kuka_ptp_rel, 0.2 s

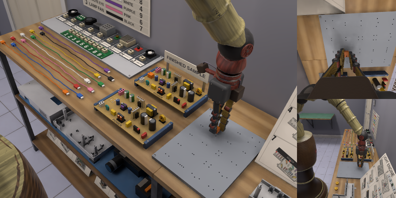R joints 22 40 31 69 0 40 73, 653 -256 36, 0 0 -100, -99 10 0, 15. Torso joints 261. Camera 45 -475 668, 60 46 -65, 62 -78 1

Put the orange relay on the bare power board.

PTP_REL {A1 -1.07, A2 -3.44, A3 0.11, A4 2.45, A5 -0.01, A6 0.87, A7 1.08}
GRIP(0.2)
